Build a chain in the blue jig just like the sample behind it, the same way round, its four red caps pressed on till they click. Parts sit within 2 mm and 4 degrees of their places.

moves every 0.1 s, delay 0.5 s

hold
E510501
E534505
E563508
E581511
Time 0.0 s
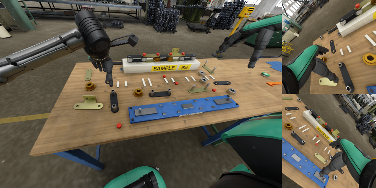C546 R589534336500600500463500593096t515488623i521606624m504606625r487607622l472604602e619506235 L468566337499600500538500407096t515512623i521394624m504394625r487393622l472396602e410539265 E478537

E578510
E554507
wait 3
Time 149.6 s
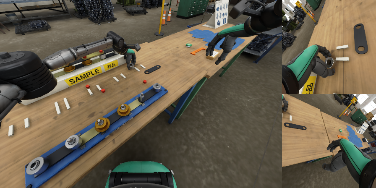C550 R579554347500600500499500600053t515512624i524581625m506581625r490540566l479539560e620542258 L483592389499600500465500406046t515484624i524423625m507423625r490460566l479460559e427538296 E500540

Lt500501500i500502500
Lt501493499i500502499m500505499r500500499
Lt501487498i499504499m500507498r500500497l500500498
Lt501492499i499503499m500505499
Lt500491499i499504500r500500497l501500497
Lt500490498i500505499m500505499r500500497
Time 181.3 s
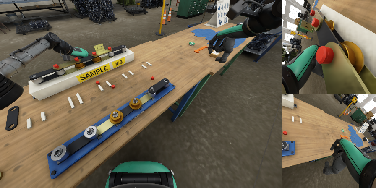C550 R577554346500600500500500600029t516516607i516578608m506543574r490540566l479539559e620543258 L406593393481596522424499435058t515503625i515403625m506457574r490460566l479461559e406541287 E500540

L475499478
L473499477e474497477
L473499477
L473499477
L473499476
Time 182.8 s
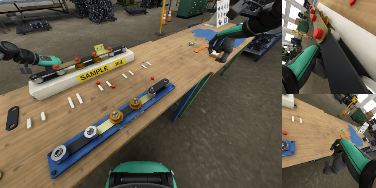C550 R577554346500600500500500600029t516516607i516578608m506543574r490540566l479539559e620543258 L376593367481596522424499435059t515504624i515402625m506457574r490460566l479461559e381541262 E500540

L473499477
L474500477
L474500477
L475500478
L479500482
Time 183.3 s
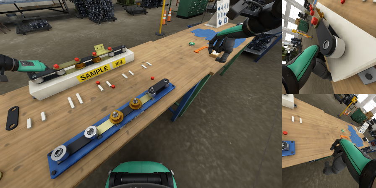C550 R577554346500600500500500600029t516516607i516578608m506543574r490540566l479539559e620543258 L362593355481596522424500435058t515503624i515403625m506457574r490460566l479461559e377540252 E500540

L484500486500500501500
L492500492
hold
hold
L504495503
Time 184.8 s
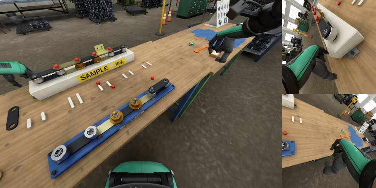C550 R577554346500600500500500600029t516516607i516578608m506543574r490540566l479539559e620543258 L352588346481596522423499436057t515503624i515404626m506457574r490460566l479461559e374537247 E500540

L523499520500501500500
L517499515
L513500511
L507500506
hold
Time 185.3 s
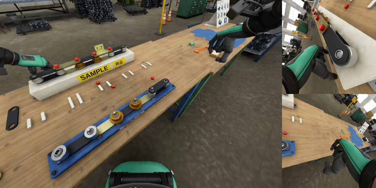C550 R577554346500600500500500600029t516516607i516578608m506543574r490540566l479539559e620543258 L369588360482596521422500437058t515503624i515403625m506457574r490460566l479461559e379539257 E500540

hold
hold
hold
L503506502500501500500
L506512503
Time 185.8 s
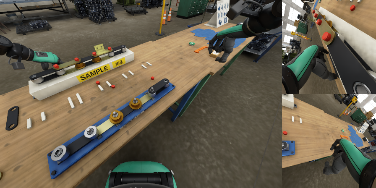C550 R577554346500600500500500600029t516516607i516578608m506543574r490540566l479539559e620543258 L377588368482596521422499438058t515503624i515403625m506457574r490460566l479461559e382539263 E500540

L505515503
L502513501
L500508500
L499502499
L494500494
L487500489
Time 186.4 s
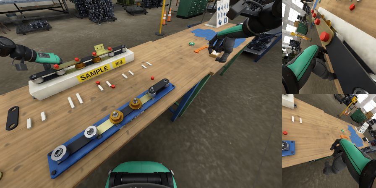C550 R577554346500600500500500600029t516516607i516578608m506543574r490540566l479539559e620543258 L379590369482596522421499439058t515503624i515403625m506457574r490460566l479461559e383540264 E500540

L482500484
L480500482t500502500
L478500481
L478500482t501502500e493495485
L478500482i501500500
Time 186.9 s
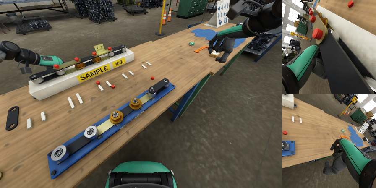C550 R577554346500600500500500600029t516516607i516578608m506543574r490540566l479539559e620543258 L378594368483596522421500438057t515502624i515403625m506457574r490460566l479461559e383542264 E500540

L478500481t501502500
L479500481
L479500481t501503500
L478501482
L479501482
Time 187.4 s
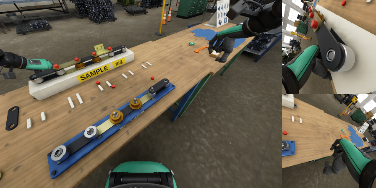C550 R577554346500600500500500600029t516516607i516578608m506543574r490540566l479539559e620543258 L368594359483596522421500438057t514502624i515403625m506457574r490460566l479461559e379541257 E500540

L479500481
L479500481
L478500481t500501500i501501500
L479500482
L482500484500500501500
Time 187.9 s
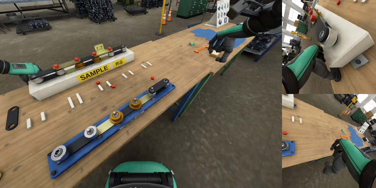C550 R577554345500600500500500600029t516516607i516578608m506543574r490540566l479539559e620543258 L357594350483596522421500438058t515503624i515403625m506457574r490460566l479461559e376540251 E500540

L486500487
L492500492i500500501
Lt499501500
hold
hold
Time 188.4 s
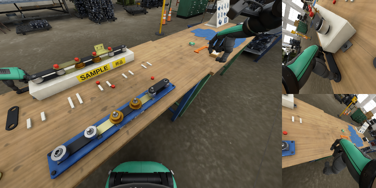C550 R577554345500600500500500600029t516516607i516578608m506543574r490540566l479539559e620543258 L346594341483596521421500438058t516504625i515403625m506457574r490460566l479461559e375539247 E500540

Lt500493501i500507501m500500499r500500499l500499499
Lt500486501i500513501m500500497r500500497l500500497
L500500500t500484501i500516501l501500497
Lt500491501i500509501m500500497r500500497l501500497
L500500500t501498500i501502500m500500497r500500497l501499497
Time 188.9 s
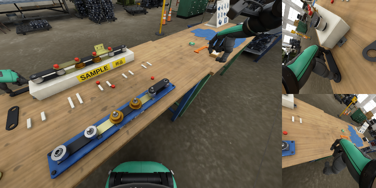C550 R577554346500600500500500600029t516516607i516578608m506543574r490540566l479539559e620543258 L342594337482596521421499438059t515504625i515403626m506457574r490460566l479461559e374539246 E500540

R500500500 L500495500t501499500m500500497
L500488500t501500500i501500500m500500497r500500497l500499498
L500478500t500502500i500498500m500500497r500499498
L500471499t500508499i500492499m500500506r500499504l500501505
L500468499t500507499r500499505
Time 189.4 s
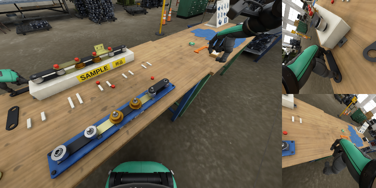C550 R577554346500600500500500600029t516516607i516578608m506543574r490540566l479539559e620543258 L342594337482596522421499438047t514496626i514411627m506457570r490460562l479461556e374539246 E500540

L500471500r500500506
L501477501r500500502
L501483501r500501501l500500501
L500490500
hold
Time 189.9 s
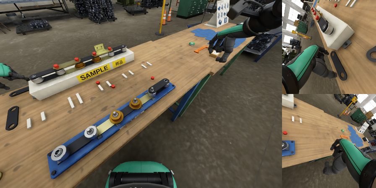C550 R577554345500600500500500600029t516516607i516578608m506543574r490540566l479539559e620543258 L342584337482596522421499438053t515500625i515407626m506457570r490460562l479461556e374537245 E500540

hold
hold
B498502500
B492506500
B482512500
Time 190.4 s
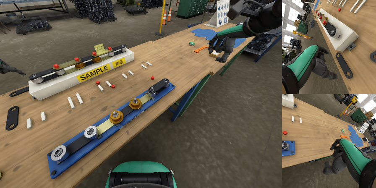C550 R577554345500600500500500600029t516516607i516578608m506543574r490540566l479539559e620543258 L342575337482596521421499438058t515503625i515404626m506457574r490460566l479461560e374535246 E500540

B473519500
B467524500
B462528500
B459529500
B458530500
B460528501
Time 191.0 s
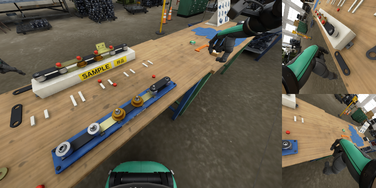C550 R577555345500600499500501600029t516516607i516578608m506543574r490540566l479539559e619543257 L342575337482596521421499438058t515503625i515404626m506457574r490460566l479461560e373534245 E500540

B464526500
B471521500
B479515500
B489508501
hold
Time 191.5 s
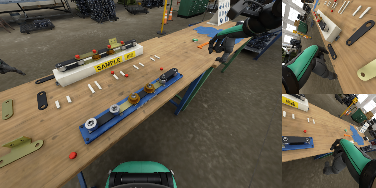C550 R577554345500600500500500600029t516516607i516578608m506543574r490540566l479539559e622543260 L342575337482596521421499438058t515503625i515404626m506457574r490460566l479461560e376535248 E500540

hold
hold
hold
hold
L501500502500497499500t500496500i500505500
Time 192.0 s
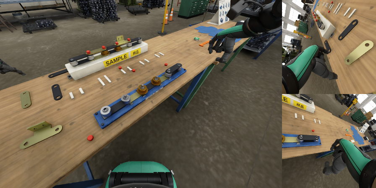C550 R577554346501600500500500600029t516516607i516578608m506543574r490540566l479539559e621543259 L342575337482596522421499438058t515503625i515404626m506457574r490460566l479461560e375535247 E500540

L504501506500494499500t500492498i500510493
L506501508500491498500t500489492i500511491
L507501509500489498500t500489487i500511485
L508502512500486497500t501489484i500506490
L509502514500484497500t500495491i500504493
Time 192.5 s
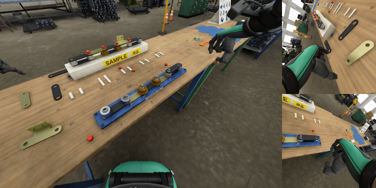C550 R577554345500600500500500600029t516516607i516578608m506543574r490540566l479539559e620543258 L342575337482596521422499438058t515503625i515404626m506457574r490460566l479461560e374535246 E500540

L510502515500482497500i500499500
L510502515500482497500t499497499i500503500m500500499r500500499l500500499
L510503515500482496500t501498498i501502498m500499500r500499500l501500500
L511503516501482496500t500498499i500502499
L511503516501482496500t501495499i501504499m500500498r500499498l500499498
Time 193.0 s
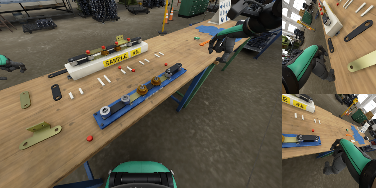C550 R577554345500600500500500600029t516516607i516578608m506543574r490540566l479539559e620543258 L345576342482597517436502423032t516486610i515420611m506457574r490460566l479461560e374535244 E500540

L510502515500482496500t500500499i500500498m500501500r500500501l500500501
L510502515500482496500t500499500i500501499r500501500l499500500
L511502516500482497500t500503500i500498499m500500501r500501501l500500501
L511503515500482497500
L510503515500482496500l501500500
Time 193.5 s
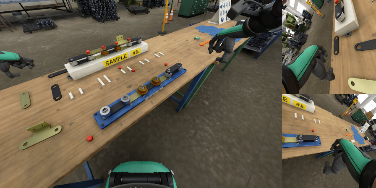C550 R577554345500600500500500600029t516516607i516578608m506543574r490540566l479539559e620543258 L351578350484598511465505407029t516483607i516423609m506456574r490459566l479461560e374535244 E500540

L510503515500481496500
L510503515500481496500
L511503515500482497500
L510503515500482497500e508500518
L511503515499482496500e509497519
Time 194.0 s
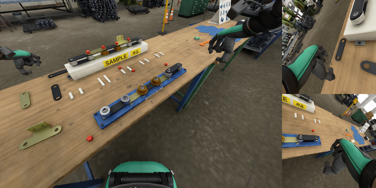C550 R577554345500600500500500600029t516516607i516578608m506543574r490540566l479539559e620543258 L356579358488599506498505400029t516483607i516423608m506457574r490460566l478461559e375536248 E500540

L510503515499482496500e511499520
L510506515499482497500
R500499500 L510507514500483497500
L509509512500485497500
L507511509500488498500
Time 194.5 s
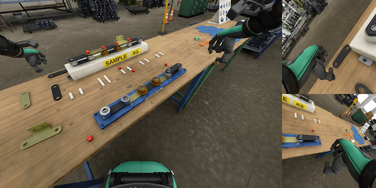C550 R577554346500600500500500600029t516516607i516578608m506543574r490540566l479539559e620543258 L362581366493600502531504405029t516484607i516423608m506457574r490460566l479461559e378538256 E500540

L505513506500492499500
L503514504500495499500
L501509502
hold
hold
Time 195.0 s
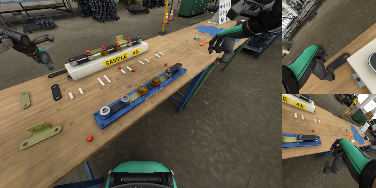C550 R577554345500600500500500600029t516516607i516578608m506543574r490540566l479539559e620543258 L367584373499600500558500419029t516484607i516423608m506457574r490460566l479461559e385538267 E500540

hold
hold
Le499496500
Le499490500
Le499486501
L501498501e500485500
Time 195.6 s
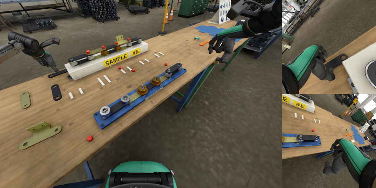C550 R577554345500600500500500600029t516516607i516578608m506543574r490540566l479539559e620543258 L368589375500600500563500423029t516484607i516423608m506457574r490460566l479461559e387540270 E500540

Le501486502
Le501487500
Le502485501
L501500500e503485502
Le503486502
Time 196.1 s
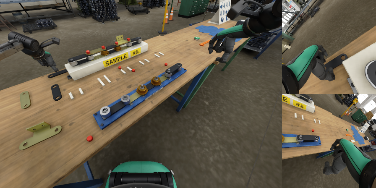C550 R577554345500600500500500600029t516516607i516578608m506543574r490540566l479539559e620543258 L368589375500600500563500423029t516484607i516423608m506457574r490460566l479461559e387536270 E500540

Le504485502
L501499500e504485503
Le505485503
hold
L500498500
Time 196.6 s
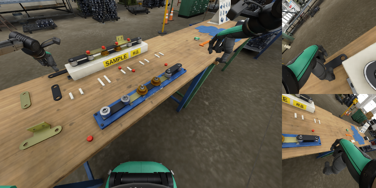C550 R577554346500600500500500600029t516516607i516578608m506543574r490540566l479539559e620543258 L368589375500600500564500423029t516484607i516423608m506457574r490460566l479461559e388529271 E500540

hold
hold
L500506500
L500511500
L500516500e499513502
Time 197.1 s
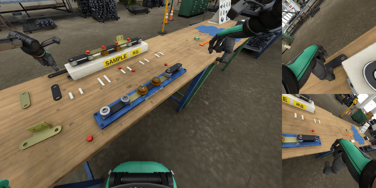C550 R577554345500600500500500600029t516516607i516578608m506543574r490540566l479539559e620543258 L368589375500600500564500423029t516484607i516423608m506457574r490460566l479461559e390522273 E500540

L500517501e499516502
L499517500
L500512500500500500500
L500506499
hold
hold
